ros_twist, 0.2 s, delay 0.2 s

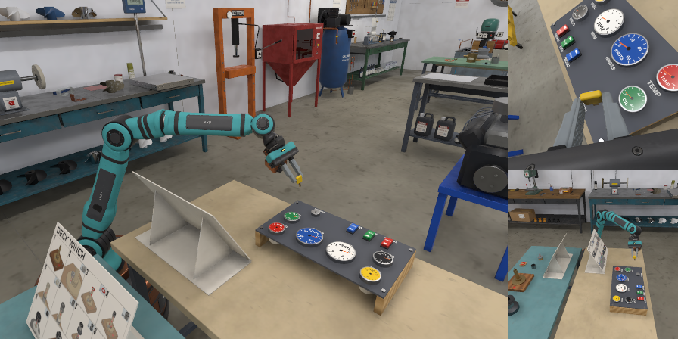R 861 452 1061, 70 -1 -71, -26 -94 -24, 24. Base. Camera 1422 -435 1603, -59 68 -44, 76 65 -1

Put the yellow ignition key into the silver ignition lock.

twist: {linear: {x: 0.080, y: 0.044, z: -0.151}, angular: {x: -0.35, y: 0.01, z: 0.32}}
gripper: {position: 0.000}
cmd_vel: {linear: {x: 0.000, y: 0.000}, angular: {z: 0.00}}
